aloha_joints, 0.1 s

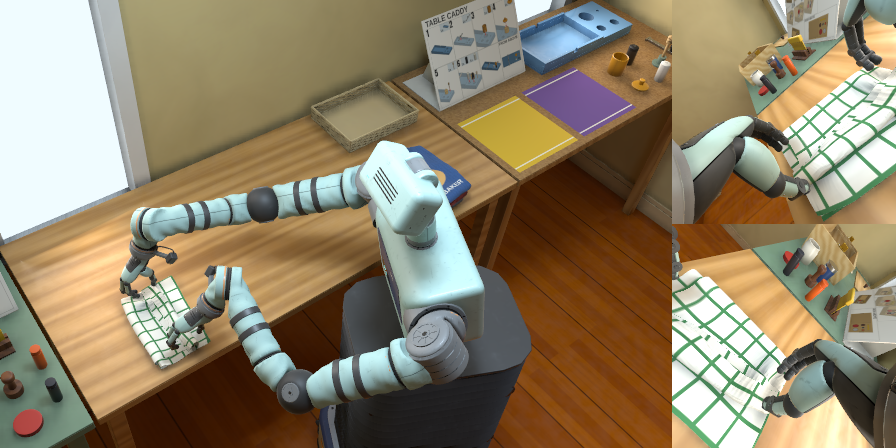R joints 70 30 -23 57 76 -100 29, 674 -206 53, -24 -10 -97, 90 36 -26, 34, tips 12 16 105, 18 63 105, 3 63 105. L joints 71 9 -49 80 56 -122 131, 580 -49 51, 8 -12 -99, -91 -42 -2, 51, tips 13 -8 104, 18 -71 105, 4 -71 105. Torso joints 189. Base. Camera 500 943 1491, -17 -66 -73, -98 19 6
[1.244, 0.160, -0.859, 1.397, 0.980, -2.137, 2.280, 0.64, 0.013, -0.008, 0.104, 0.018, -0.071, 0.105, 0.004, -0.071, 0.105, 1.219, 0.530, -0.404, 0.991, 1.330, -1.741, 0.512, 0.43, 0.012, 0.016, 0.105, 0.018, 0.063, 0.105, 0.003, 0.063, 0.105, 0.189, 0.000, 0.000, 0.000]

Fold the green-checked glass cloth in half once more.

[1.222, 0.163, -0.884, 1.429, 0.926, -2.132, 2.322, 0.64, 0.013, -0.008, 0.104, 0.018, -0.072, 0.105, 0.004, -0.072, 0.105, 1.221, 0.523, -0.407, 0.978, 1.320, -1.728, 0.503, 0.43, 0.012, 0.015, 0.104, 0.018, 0.063, 0.105, 0.003, 0.063, 0.105, 0.189, 0.000, 0.000, 0.000]
